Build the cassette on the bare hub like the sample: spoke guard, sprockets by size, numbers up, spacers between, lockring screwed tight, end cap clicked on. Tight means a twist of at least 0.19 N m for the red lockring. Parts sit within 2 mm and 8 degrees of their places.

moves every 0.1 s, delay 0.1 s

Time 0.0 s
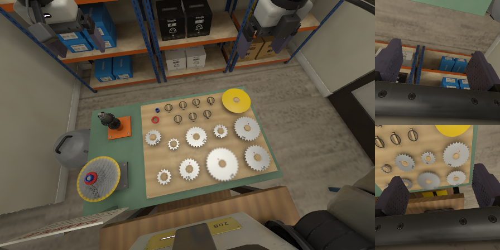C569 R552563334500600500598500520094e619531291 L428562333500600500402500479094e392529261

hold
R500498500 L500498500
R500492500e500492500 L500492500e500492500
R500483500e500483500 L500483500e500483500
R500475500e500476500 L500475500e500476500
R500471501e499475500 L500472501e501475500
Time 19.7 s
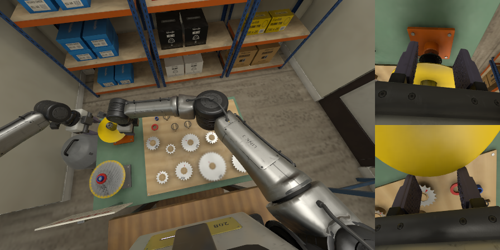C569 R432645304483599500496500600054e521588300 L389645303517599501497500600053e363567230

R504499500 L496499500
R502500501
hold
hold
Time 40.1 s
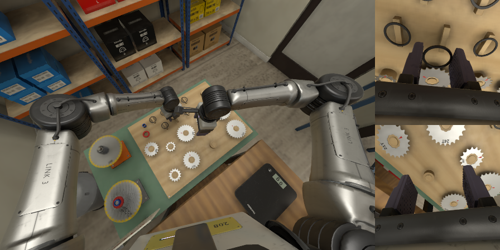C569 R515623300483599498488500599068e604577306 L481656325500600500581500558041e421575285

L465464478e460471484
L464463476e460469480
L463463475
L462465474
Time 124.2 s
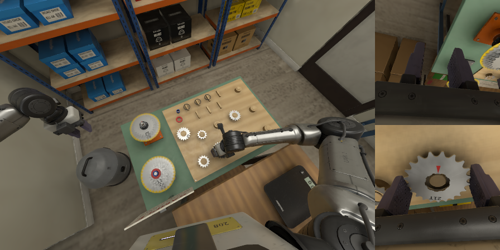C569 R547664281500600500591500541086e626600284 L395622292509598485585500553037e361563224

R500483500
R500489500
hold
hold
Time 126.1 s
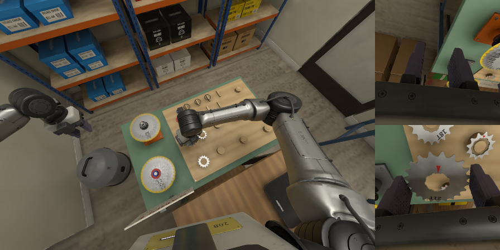C569 R501642293500600500584500555086e581597308 L395623292509598485585500553037e361563224

R447480514500495500500
R446481513500495501500
R446482514501494501500
R446483514501494500500
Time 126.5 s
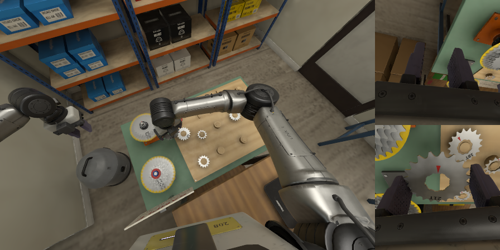C569 R479634298500600500579500561086e560592311 L395622292509598485585500553037e361563224

R446486514501494500500
R448492514500495501500
R459502511500496501500
R472510508501497500500
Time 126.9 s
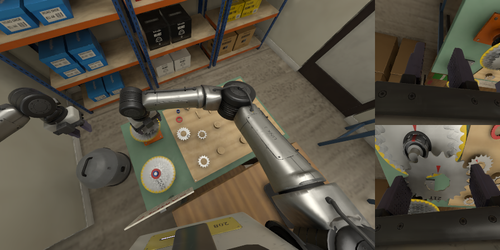C569 R457629304500600500574500567086e538587308 L395622292509598485585500553037e361563224

R487516504501498500500
R496517502e496504497
R501511501
R501504501
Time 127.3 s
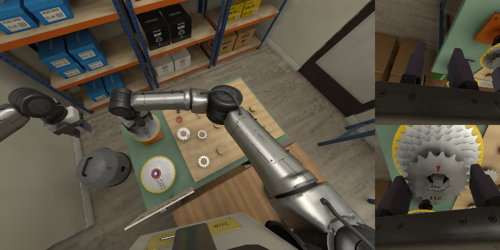C569 R449634305500600500572500569086e531588305 L395623292509598485585500553037e361563224

hold
hold
R500501499
R500503499
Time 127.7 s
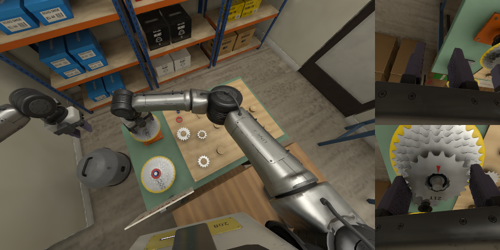C569 R449635306500600500572500569086e531589305 L395623292509598485585500553037e361563224

R500504499
R500504499
R500503500
R500503500
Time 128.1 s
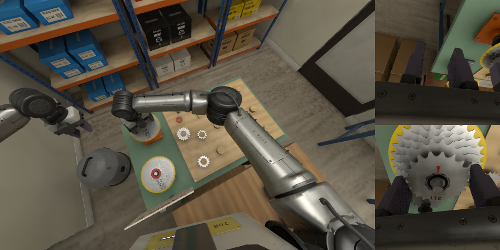C569 R449637305500600500572500569086e531589305 L395623292509598485585500553037e361563224

hold
R500501500
hold
hold
R500505500
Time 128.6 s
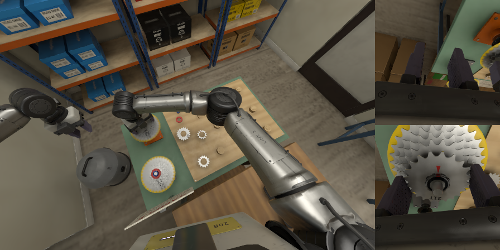C569 R449637305500600500572500569086e531590304 L395623292509598485585500553037e361563224

R500510500500500500510
R501509499
hold
hold
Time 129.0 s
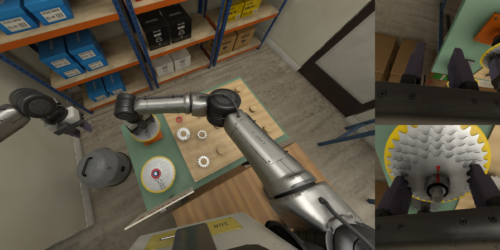C569 R449640305500600500572500569088e531591304 L395623292509598485585500553037e361563224

R500500500
hold
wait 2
R500490500
R501480501
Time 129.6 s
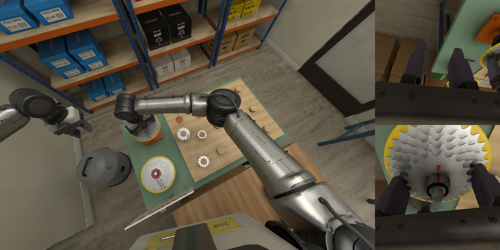C569 R449640305500600500572500569094e531591304 L395623292509598485585500553037e361563224

R503470503
R510470507500501500487
R523479516499503500500
R538491526499504500477
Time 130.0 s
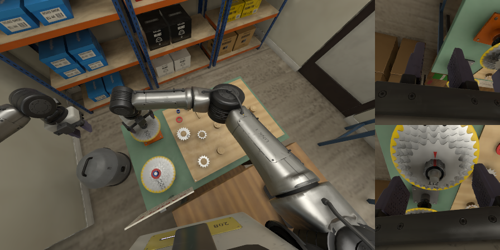C569 R451630306500600500572500569094e533587306 L395623292509598485585500553037e361563224

R546499532500505500500e544498513
R547502532500505500480e543497511
R545507532500505500500
R544510531500505500497
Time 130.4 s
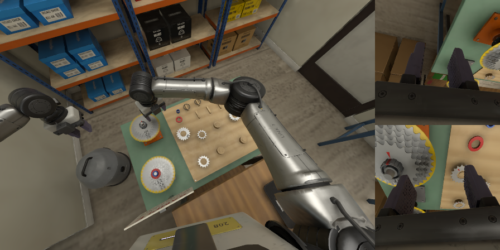C569 R468628318500600500577500564067e549585311 L395623292509598485585500553037e361563224

R544516531500505500500
R543519530500505500500
R542522529500504499500
R541523529500504499500
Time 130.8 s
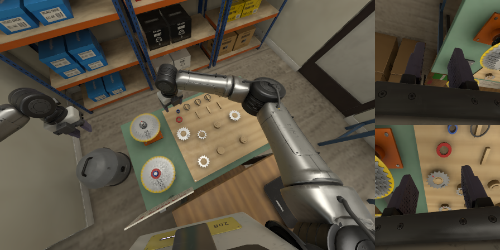C569 R486634331499600500581501559064e565588312 L395623292509598485585500553037e361563224

R541524529500505500500e529505496
R542524529500505500500
R542523529500504500500
R541524529500504500500
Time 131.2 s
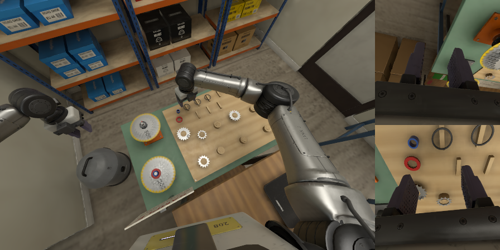C569 R502643343500600500585500553064e577591311 L395623292509598485585500553037e361563224

R541524529500505500500
R541523529501505500500
R541523528501504500500
R538521526500504500500
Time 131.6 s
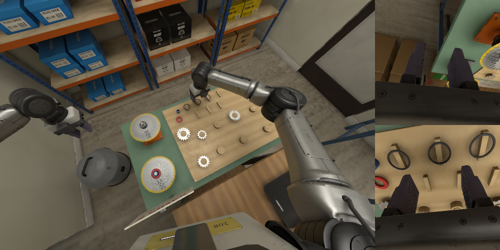C569 R519653355500600499588500548064e585594308 L395623292509598485585500553037e361563224

R531518521500504500500
R521513515
R510506508e501498501
hold
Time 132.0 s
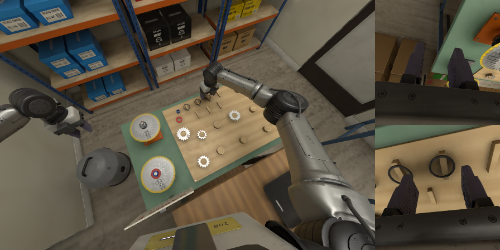C569 R532661364500600499590501544064e587597307 L395623292509598485585500553037e361563224

hold
R500500500
R500501500
R500507499
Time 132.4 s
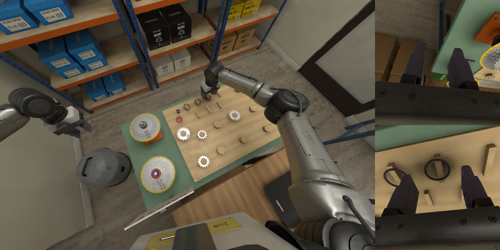C569 R533661365500600500590500544064e587595307 L395622292509598485585500553037e361563224

R500514499
R500517499
R500515500
R500509500
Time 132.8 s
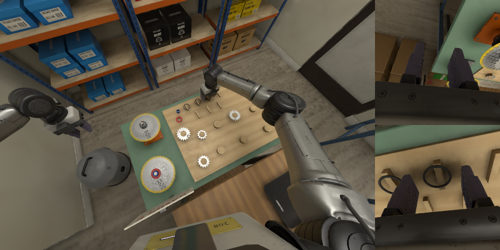C569 R533666365500600500590500544064e586598307 L395623292509598485585500553037e361563224

R500504500
hold
R500500500500501500469
hold
hold
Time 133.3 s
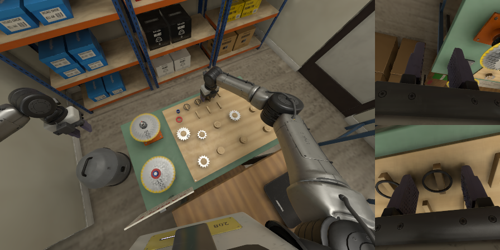C569 R533668365500600500590500543064e585599306 L395623292509598485585500553037e361563224

hold
hold
hold
hold
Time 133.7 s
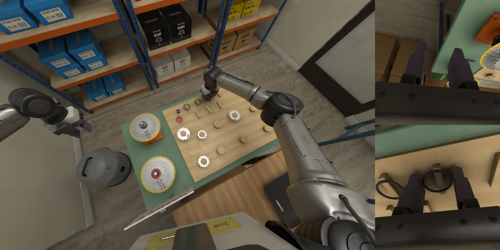C569 R533668365500600500590500543041e585599306 L395623292509598485585500553037e361563224

hold
R500499500
R500493500500500500490
R500486500
R500481500
